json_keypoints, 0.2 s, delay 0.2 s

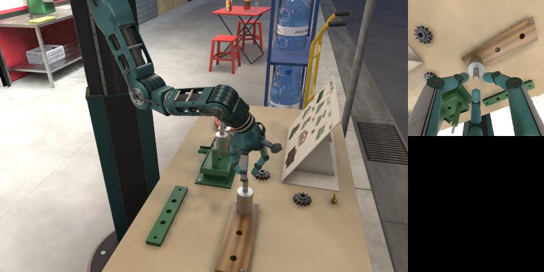R 400 321 167, 0 0 -100, 0 -100 0, 32, tips 0 -25 152, 21 12 153, -21 12 152. Base. Camera 1100 19 719, -84 22 -49, 26 96 -2
{"arm": {"points": [400.1, 321.4, 287.4, 399.9, 347.5, 167.4, 399.9, 295.4, 167.4], "thumb": [0.0, -24.6, 152.3], "index": [21.1, 12.2, 152.6], "middle": [-21.0, 12.1, 152.2]}, "base": [0.0, 0.0, 0.000]}

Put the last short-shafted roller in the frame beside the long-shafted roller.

{"arm": {"points": [399.3, 320.4, 267.4, 399.3, 346.3, 147.4, 398.8, 294.5, 147.4], "index": [21.2, 12.1, 152.6], "middle": [-21.3, 12.1, 151.9]}}
